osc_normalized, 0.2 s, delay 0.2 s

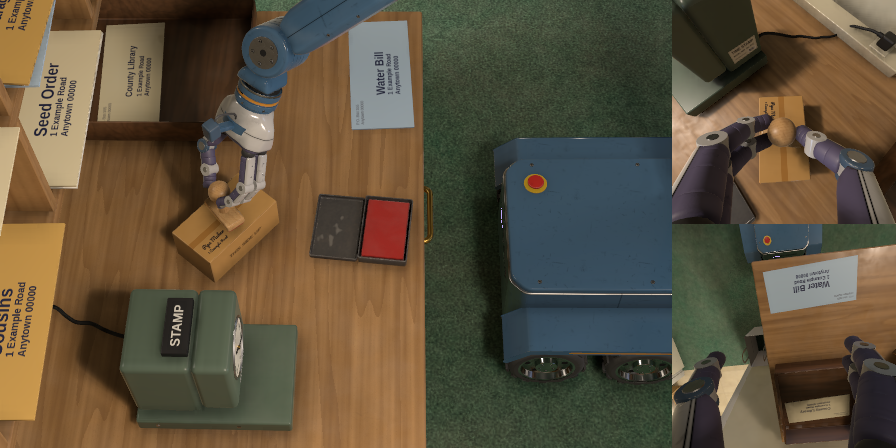R 628 -38 202, -1 1 -100, 5 100 1, 126, tips 0 -75 146, 12 74 147, -12 74 147. L 767 355 131, 38 39 -84, 70 -71 0, 22, tips 0 20 145, 12 -20 146, -12 -19 146. Camera 529 1222 1435, 5 -53 -85, -100 -3 -3

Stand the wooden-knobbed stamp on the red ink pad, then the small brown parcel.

[0.000, 0.000, 0.000, 0.000, 0.000, 0.000, -1.00, 0.000, 0.000, 0.000, 0.000, 0.000, 0.000, 0.000, 0.000, 0.000, -0.005, -0.010, -0.032, 0.016, -0.023, -0.005, 0.88, 0.000, 0.000, 0.000, 0.000, 0.000, 0.000, 0.000, 0.000, 0.000]
